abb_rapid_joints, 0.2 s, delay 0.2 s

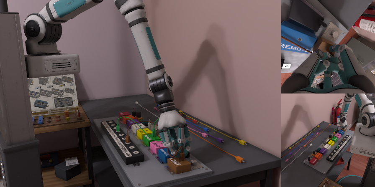R joints 54 59 102 90 -15 -23, 341 -500 62, -3 -41 -91, -55 -76 35, 13, tips 0 12 130, 16 -3 146, -14 -18 86, -7 6 144, 14 9 112. Torso joints 866. Base. Camera -225 -1129 445, 54 82 -19, 83 -56 -4
MoveAbsJ [54.1,59.1,101.9,89.9,-15.1,-22.9], vmax, fine, tool0;
g_MoveTo 13.5;
Set_thumb [0.0,12.1,129.8];
Set_index [15.7,-2.9,146.4];
Set_middle [-13.5,-18.4,85.8];
Set_ring [-7.5,5.5,144.0];
Set_little [13.8,8.8,111.5];
Set_torso [866.5];
Set_base [0.0,0.0,0.0];

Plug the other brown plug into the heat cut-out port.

MoveAbsJ [54.2,59.0,101.8,91.4,-14.9,-24.6], vmax, fine, tool0;
g_MoveTo 14.5;
Set_thumb [0.0,17.9,123.2];
Set_index [-0.7,0.9,136.8];
Set_middle [-12.6,-16.7,92.7];
Set_ring [5.5,-4.2,133.3];
Set_little [19.5,6.4,102.5];
Set_base [-0.1,0.0,0.0];
